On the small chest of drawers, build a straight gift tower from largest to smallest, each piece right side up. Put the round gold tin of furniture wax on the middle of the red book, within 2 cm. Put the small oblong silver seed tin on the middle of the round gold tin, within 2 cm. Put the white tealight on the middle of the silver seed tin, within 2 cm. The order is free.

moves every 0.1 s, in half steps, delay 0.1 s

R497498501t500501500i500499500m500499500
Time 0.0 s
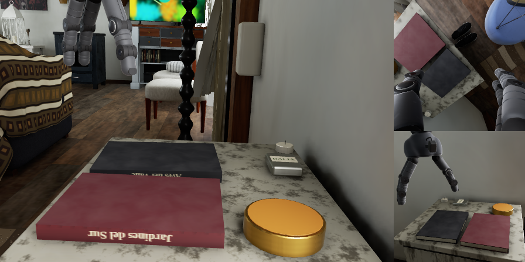C515 R460507406500600501432500573152t500408677i515590678m485590678e420384311

R504498495498494499500t500509500i500491500m500491500
R512498488496484500500t500512500i500488500m500488500
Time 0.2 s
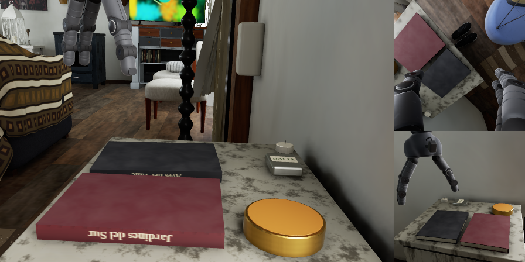C515 R460507405501600500430500572152t500411677i515587679m485587679e420383311

R526500479491476500500t500511499i500489499m500489499
R536502471489470499500t500508499i500490499m500490499
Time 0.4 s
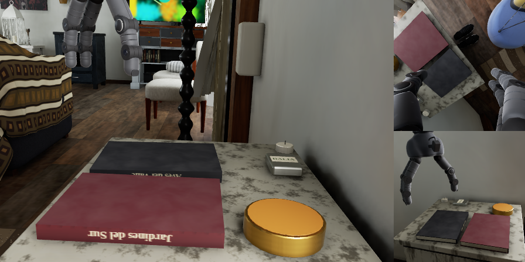C515 R463507403500600497424502565136t500420677i515578678m485578678e421382313

R541502464487466498500t500506500i500496500m500496500e509482522
R544502459487464498500t500501500i500499500m500499500e502450538
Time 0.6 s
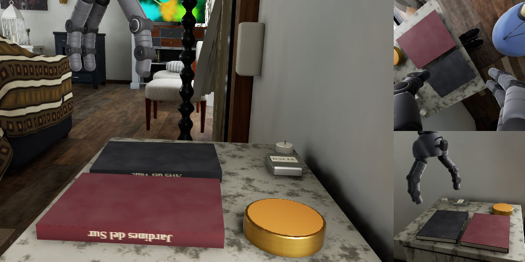C515 R467508400501600494418504557128t500423676i515574678m485574678e422382314

R547502458487464498500t500503502i500494501m500494501e500442547
R548502459487466498500t500499500i500498500m500498500e506464534
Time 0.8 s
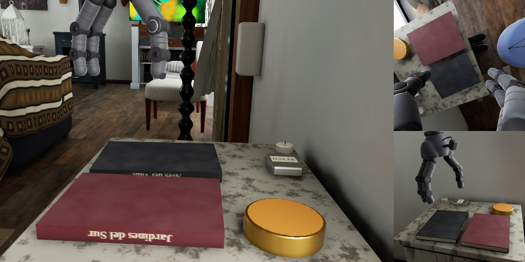C515 R473509394502599488410507542126t500424677i515573678m485573678e422373321

R549504457489466499500t500504501i500496501m500496501
R549506457489466499500t500515501i500490501m500490501
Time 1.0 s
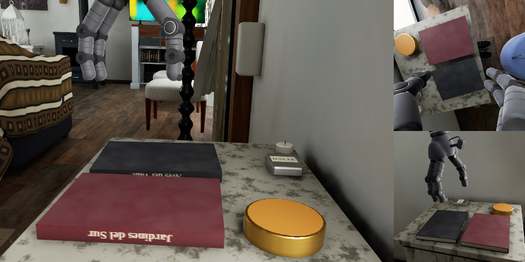C515 R478509391503599485406508533123t500425677i515571678m485571678e423372323

R547508458487466498500t500503500i500498500m500498500
R546508460487464498500t500508500i500494500m500494500
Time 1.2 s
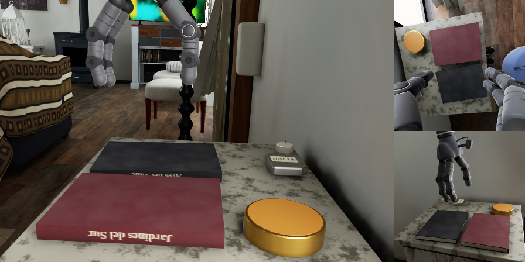C515 R483511386505598482402509520110t500433678i515566679m485566679e424371324

R546508460487464498500t500493498i500507499m500507499
R547510458488466497500i500506499m500506499
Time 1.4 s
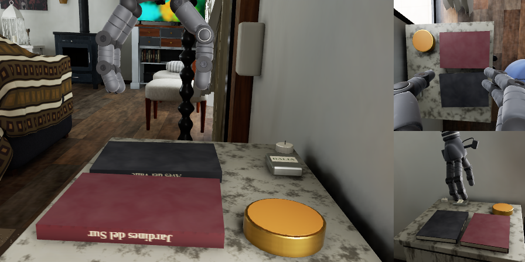C515 R490512380509597478400509502109t500434678i515565679m485565679e426370327

R547512458488466497500
R544516459487466498500e515502514
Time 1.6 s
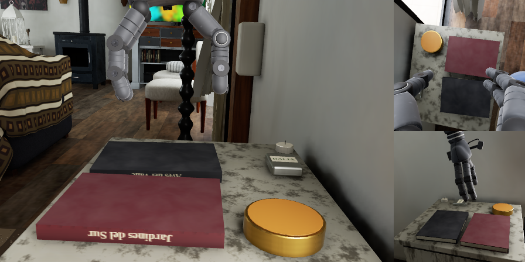C515 R496514375512596475401510489120t500428677i515570678m485570678e427370328

R546518460487464498500
R543518461488464497500
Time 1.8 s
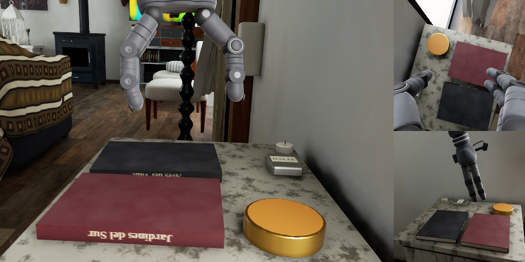C515 R501516371516595472404508475121t500428676i515571678m485571678e428370330

R543522461488464497500e513530486
R541524460488466497500e515538483
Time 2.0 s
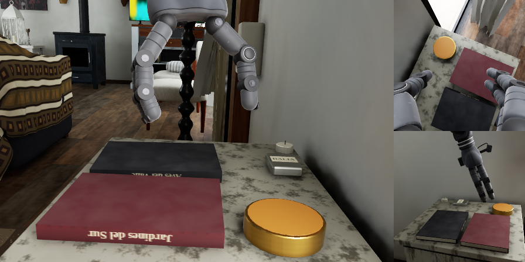C515 R505518367519594471407508465121t500427676i515571678m485571678e429370330

R541528460487466498500
R541530464487466498500
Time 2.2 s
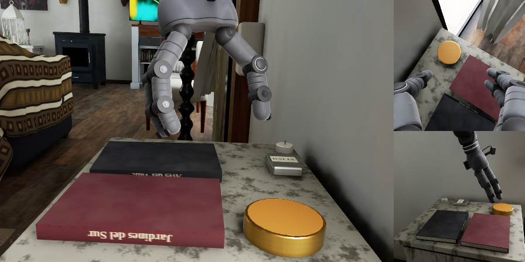C515 R510521362523592469412506452121t500427676i515571678m485571678e430374328

R538530467488466497500
R532532469490464498500
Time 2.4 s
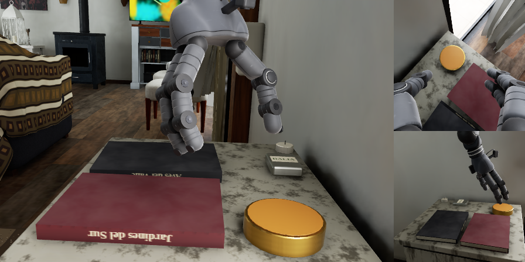C515 R516526358528590468421503438121t500427676i515571678m485571678e432377328

R529530472490464498500
R525526476488466497500
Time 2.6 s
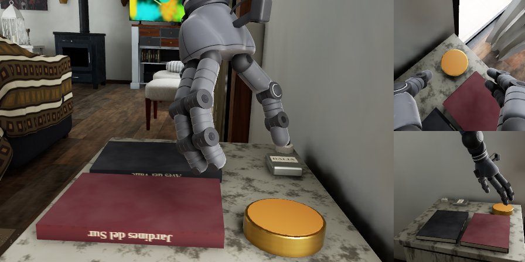C515 R520530354533589468430500428121t500427676i515571678m485571678e433378327

R519520483490468498500
R512514488492472498500
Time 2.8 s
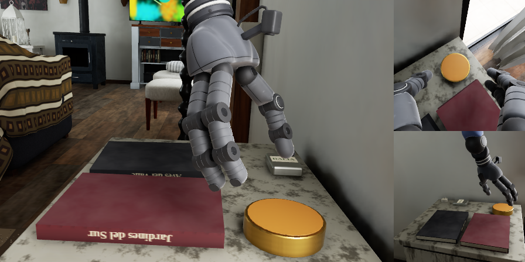C515 R523532352537588469440497420121t500427676i515571678m485571678e433379327

R506506492494482499500
hold
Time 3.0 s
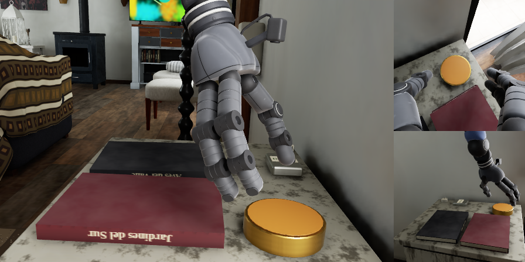C515 R524533351539587469446494416121t500427676i515571678m485571678e433379327

hold
R497496501501500498500
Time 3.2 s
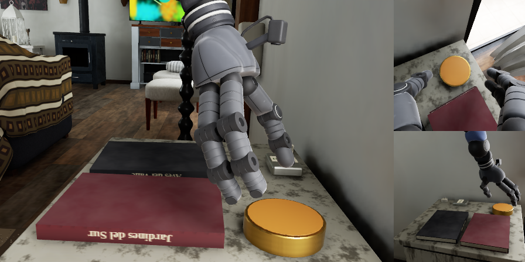C515 R524533351539587469446494416121t500427676i515571678m485571678e433379327

hold
R500498500
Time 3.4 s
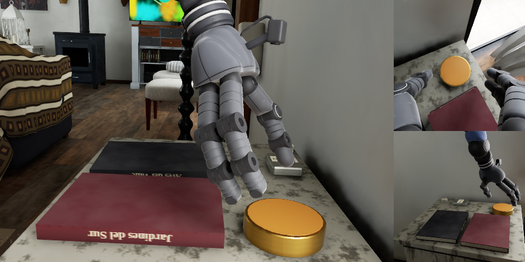C515 R524533351540586470447495416121t500427676i515571678m485571678e433379327

R508506497
R518518495t500503500i500499500m500499500
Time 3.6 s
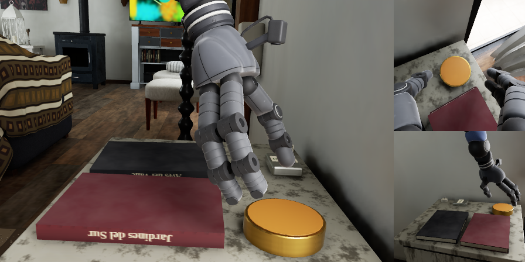C515 R525534351540587470446495416121t500427676i515571678m485571678e433380327

R528534491t500502500i500498500m500498500
R531542490i500499500m500499500
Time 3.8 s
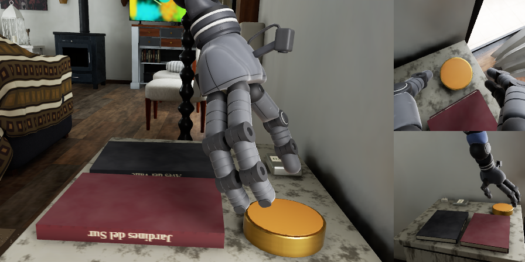C515 R528538350540587470447495416119t500429676i515571678m485570678e436384326

R520544494t500505501i500497501m500497501
R507536499t500503500i500495500m500495500
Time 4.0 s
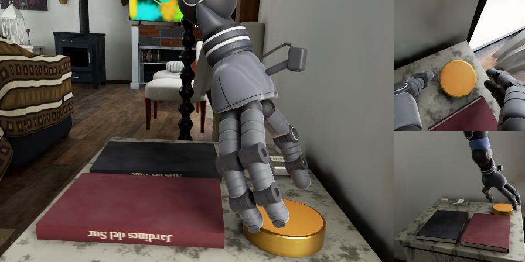C515 R531544349539587469446495416117t500430677i515570678m485570678e439389326

R500522500t500503500
R497510501i500498500m500498500
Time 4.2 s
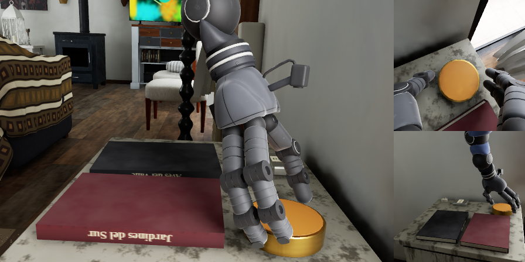C515 R531546349539587469446495416112t500433677i515567678m485567678e440391325

R497502501t500508501i500494501m500494501
Rt500499500i500498500m500498500
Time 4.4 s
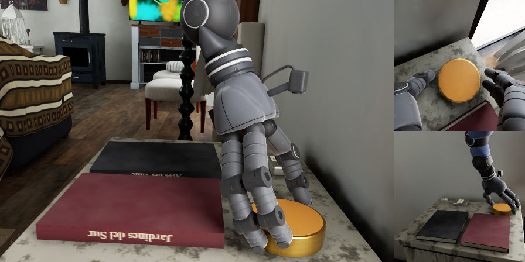C515 R531547349540587469446495416110t500433677i515566678m485566678e440392325

Rt500505500i500493500m500493500
Rt500500499i500498499m500498499
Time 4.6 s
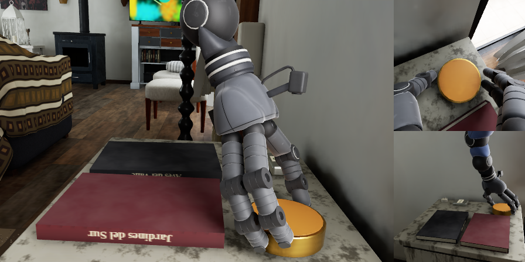C515 R531547349540587469446495416104t500435677i515562678m485562678e440393325

Rt500510500i500490500m500490500
Rt500509500i500488500m500500499
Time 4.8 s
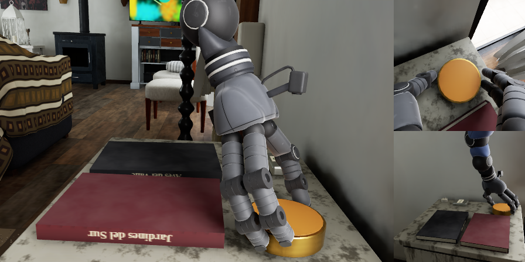C515 R531547349540587469446495416098t500439677i515559678m485559678e440392325

Rt500509500i500489500m500501500
Rt500501500i500501500m500496500
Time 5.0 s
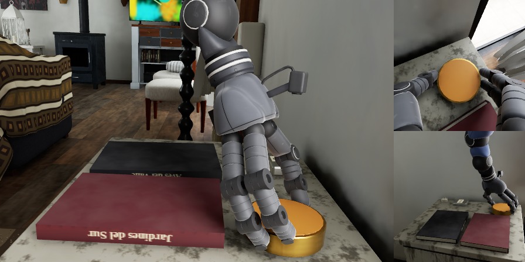C515 R531547349540587470446495416091t500443677i515551678m485561678e440392325

Rt500504500i500499500m500487500
Rt500510500i500495500m500482500
Ri500493500m500486500
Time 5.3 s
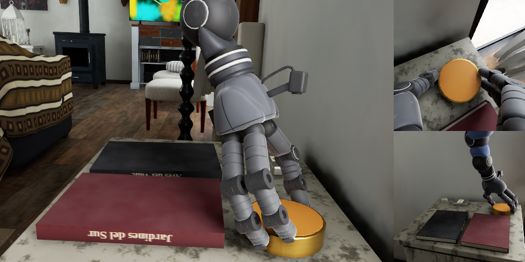C515 R531547349540586469446495416091t500442677i515552678m485559678e440392325

Rt500516499i500490499m500482499
Rt500517499
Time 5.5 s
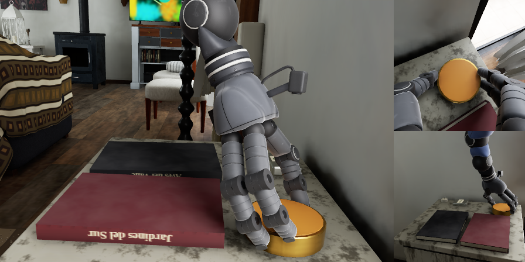C515 R531547349540586469446495416089t500442677i515548678m485558678e440392325

Rm500481499
Ri500495500
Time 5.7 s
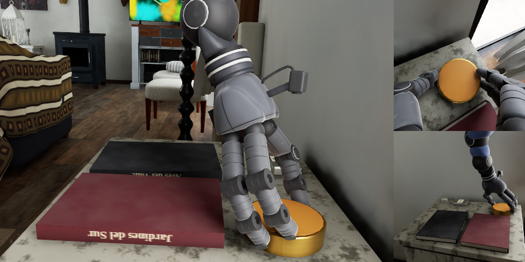C515 R531547349540586469446495416087t500443677i515546678m485558678e440392325

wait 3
R496494500
hold
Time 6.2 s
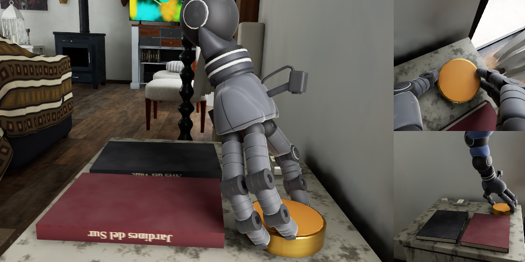C515 R531547349540586469446495416087t500443677i515546678m485558678e440392325

hold
R497494501
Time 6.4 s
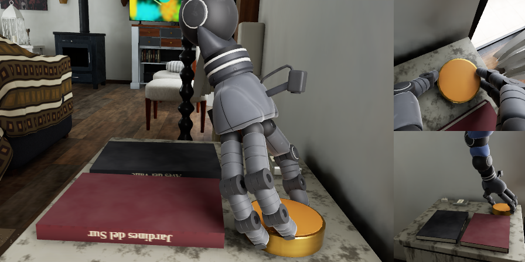C515 R531547349540586469446495416087t500443677i515546678m485558678e440392325

R496482500
R490464502
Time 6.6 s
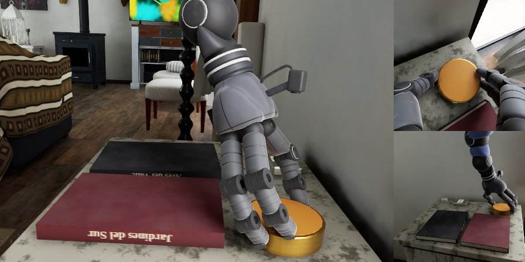C515 R531547349540586469446495416087t500443677i515546678m485558678e440392325

R481444507
R469432510
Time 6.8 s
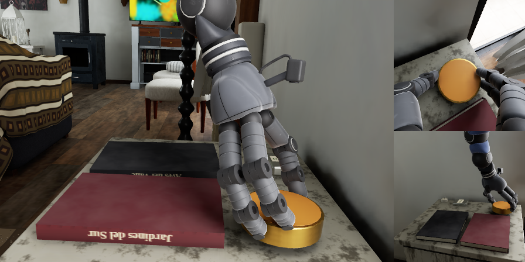C515 R530543349540587470446495416087t500443677i515546678m485558678e439389326

R442438515
R417454520
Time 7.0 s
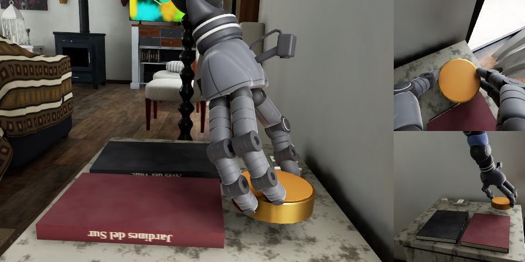C515 R526535350540586470446495416087t500443677i515546678m485558678e435383326

R404472525
R401484526e480468506
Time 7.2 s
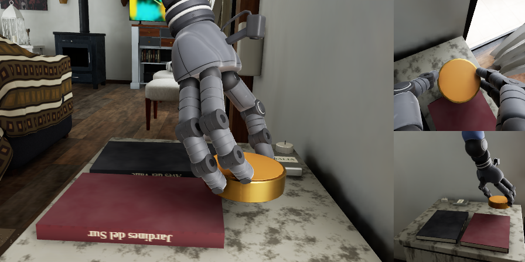C515 R516531353540586470447495416087t500443677i515546678m485558678e431377326

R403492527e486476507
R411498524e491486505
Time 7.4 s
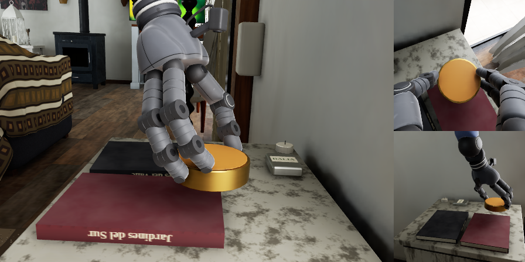C515 R503530357541586470447495416087t500443677i515546678m485558678e427370327

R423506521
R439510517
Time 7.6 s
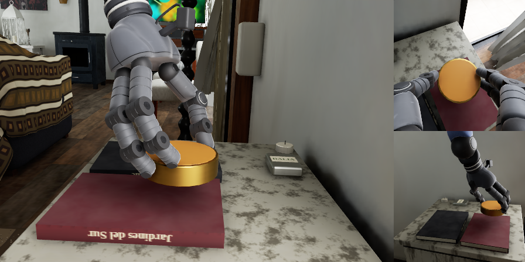C515 R494531359541586470447495416074t500450677i515544678m485549678e426369328

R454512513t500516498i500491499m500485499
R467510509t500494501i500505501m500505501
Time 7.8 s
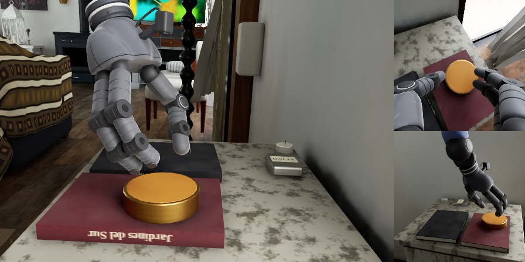C515 R489533360540586470447495416058t500460676i515541678m485539677e426370328

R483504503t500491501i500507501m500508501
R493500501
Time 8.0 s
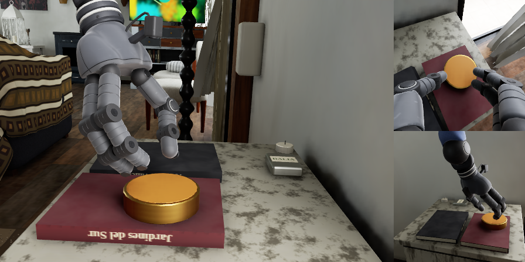C515 R487534361540586470446495416062t500458676i515542678m485541678e427370328

hold
R498494499t500495500i500505500m500505500
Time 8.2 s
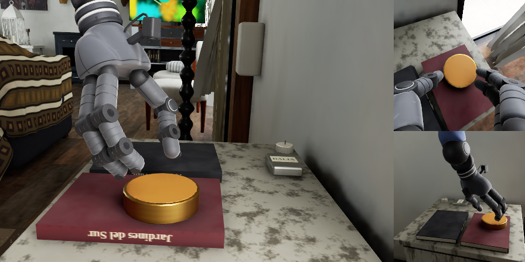C515 R487534361540586470446495416073t500451677i515547679m485547678e427370328

R502484496t500488500i500513500m500513500
R506478492502498501500t500480500i500520500m500520500
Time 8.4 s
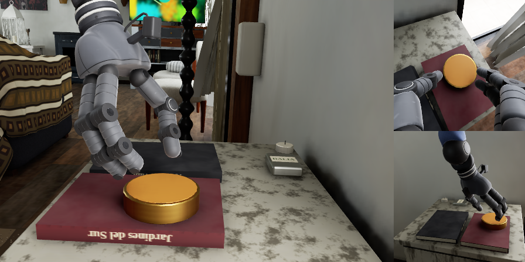C515 R487533360540587470446495416082t500447677i515551679m485551678e426369328

R512480484503498504500t500480500i500520500m500520500
R517484479504498506500i500513499
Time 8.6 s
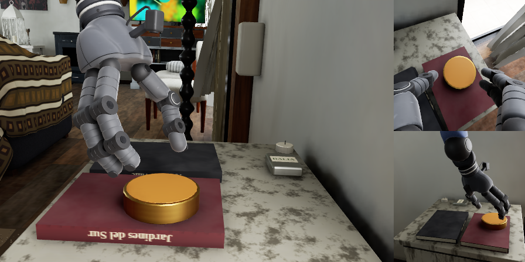C515 R488531359540587471447495415103t500436677i515562679m485562678e424368328

R518490482505498504500
R511494485503498504500
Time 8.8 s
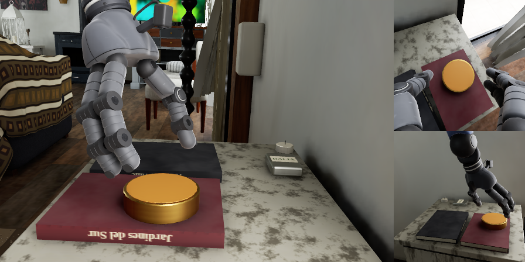C515 R491530357537589472448495415121t500428677i515571678m485570678e421366325

Rm500501500
hold
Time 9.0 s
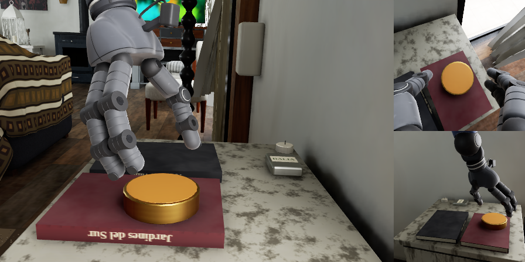C515 R492530356537589473449495414121t500427677i515571678m485571678e420366325

R497496501
hold
R498500499
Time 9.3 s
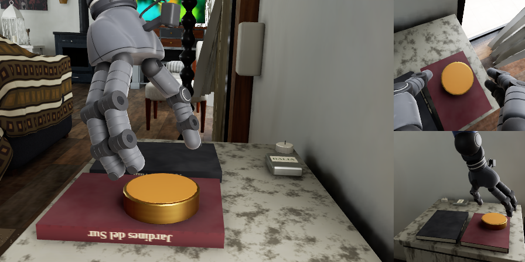C515 R492530356537589473449495414122t500427677i515571678m485571678e420366325

R500510500
R502520501t500501500i500499500
